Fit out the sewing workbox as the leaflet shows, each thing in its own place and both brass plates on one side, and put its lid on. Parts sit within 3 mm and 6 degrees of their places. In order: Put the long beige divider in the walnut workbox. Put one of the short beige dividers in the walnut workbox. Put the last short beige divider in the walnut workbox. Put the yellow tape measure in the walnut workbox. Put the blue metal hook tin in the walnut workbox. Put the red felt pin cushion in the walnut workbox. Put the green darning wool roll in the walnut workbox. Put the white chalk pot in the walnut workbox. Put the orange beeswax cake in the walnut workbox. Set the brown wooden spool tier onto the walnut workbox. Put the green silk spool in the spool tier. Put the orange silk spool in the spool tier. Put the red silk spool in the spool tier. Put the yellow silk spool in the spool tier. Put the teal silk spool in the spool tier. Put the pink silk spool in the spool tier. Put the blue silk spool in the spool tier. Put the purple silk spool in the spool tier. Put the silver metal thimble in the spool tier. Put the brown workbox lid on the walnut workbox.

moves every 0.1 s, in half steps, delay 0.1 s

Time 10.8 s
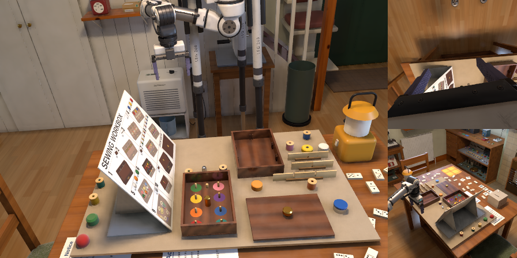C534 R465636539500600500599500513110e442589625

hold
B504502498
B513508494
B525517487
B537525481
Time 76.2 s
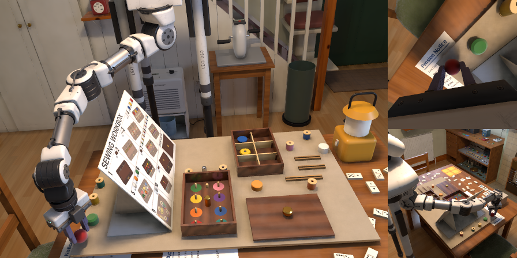C534 R399685398500600500555500584036e398612487

R500384500500502500500e488438504
R500384500500502500500
R498384500
R500384500502502500500
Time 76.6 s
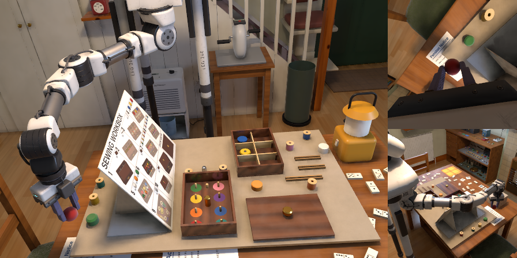C534 R399661398500600500556500583036e395599488

R500384500500504500500e508442494
R502388502500504500500e510440496
R506394504e512442498
R518408509500502500500
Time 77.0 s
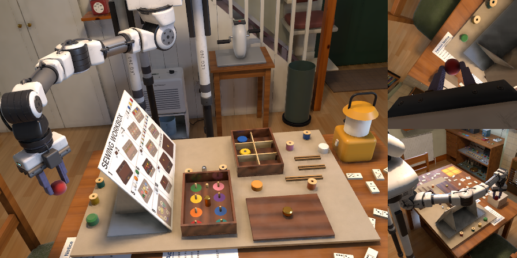C534 R399636398500600500558500582036e396588488

R530424515
R547444525500502500500
R563460534
R579478542502502500500e483482521
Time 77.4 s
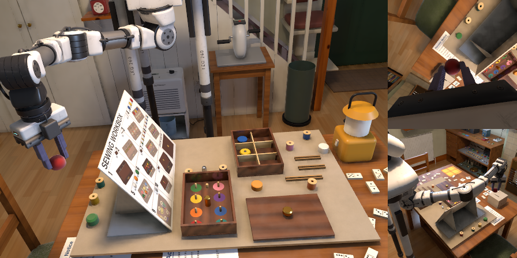C534 R405620401500600499559501581036e397580489

R591490549502504498500e483486521
R598498553e485490518
R602500555500502498500
R604500557500502498500
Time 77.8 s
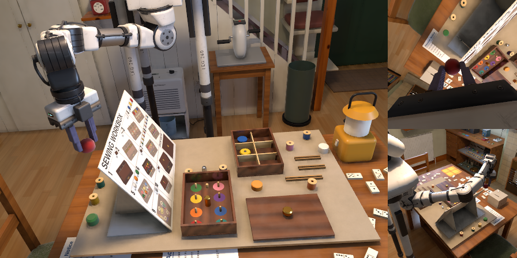C534 R423617411500600500560501580036e393577494

R604500557502504498500
R604500555e510492492
R606502555502502500500e514486490
R604502555500504500500e518486487
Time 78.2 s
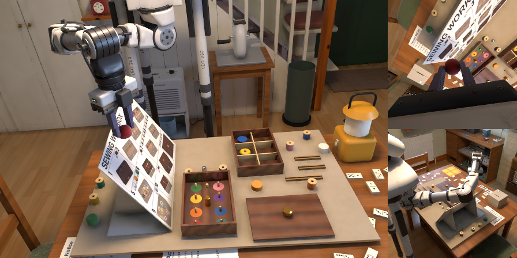C534 R445617422500600500562500578036e393576494

R604500555e523490483
R604500555500502498500e529490477
R604500555502502498500e533488475
R602500555502504498500e541486471
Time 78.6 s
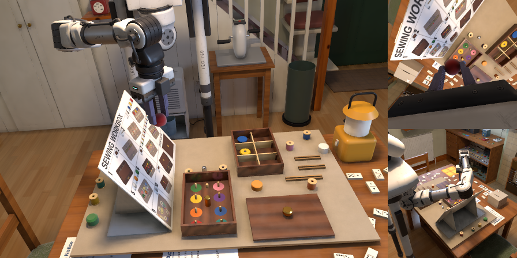C534 R466617434500600499564501577036e398573490

R602500555e547486469
R602500555500502500500e553484468
R604500555500502500500e559486466
R604500557e563484468
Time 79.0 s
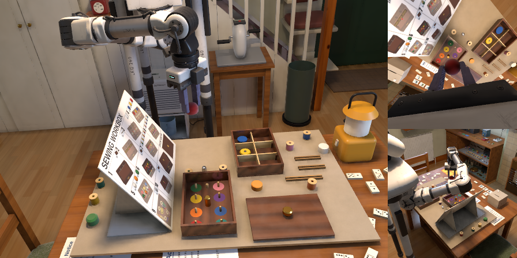C534 R488617445500600500565500576036e407570484

R602500555500504498500e569486468
R598502553e573486470
R594508551e575488472
R583522547500502500500e569496476
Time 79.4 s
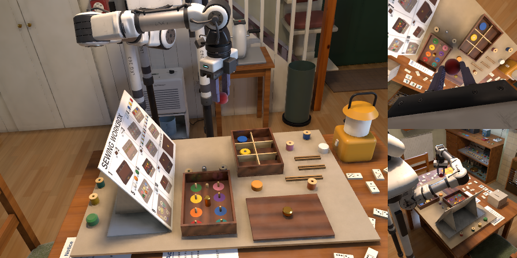C534 R509617457500600500567500574036e422566477

R569536538e557504480
R549554526500502498500
R533570517500502498500
R516592508
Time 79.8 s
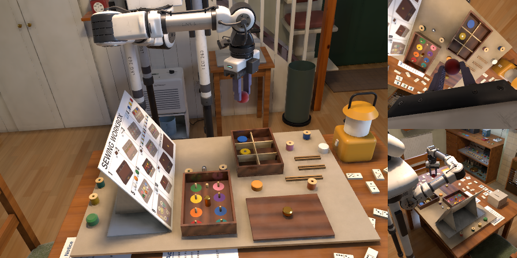C534 R524624465500600500568500573036e434567473

R506606504500502500500e508544484
R500614500500504500500e504546486
R500616500e506552486
R500616500500502498500e508560486
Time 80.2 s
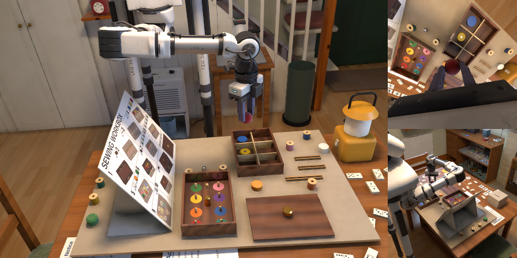C534 R526645466500600500569500572036e437576469

R500614500e510558488
R500606500e512554490
R500592500500502500500e512550492
R500568500e506534496
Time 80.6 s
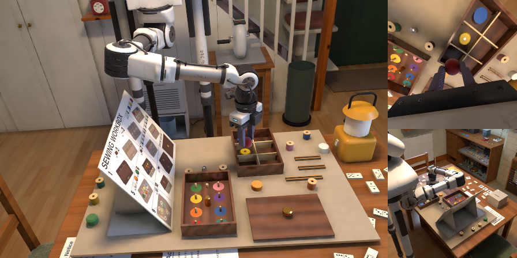C534 R526669466500600500570500571036e439588467

R500544500
R500520500
R500506500
hold
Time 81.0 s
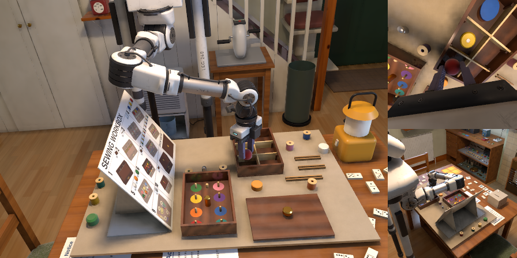C534 R526680466500600500571500571036e440594466

hold
R504512498
R508528494
R506544496
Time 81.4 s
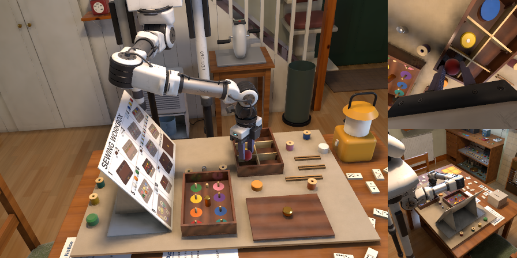C534 R526681466500600500571500571036e441595466

R502548498
R500540500
R502524500
R500512500
